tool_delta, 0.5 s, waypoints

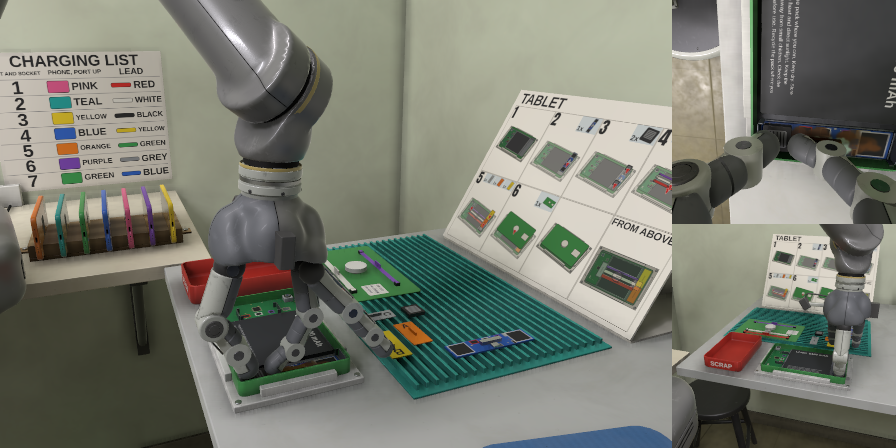R -78 312 516, -8 100 -4, 92 9 37, 6, tips 0 -16 176, 30 125 157, 0 13 178, -30 125 157. Camera 1152, 0 31 95, 100 0 0

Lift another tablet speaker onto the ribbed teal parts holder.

R500501501500500500494t500521489i500495505m500466481r500496503
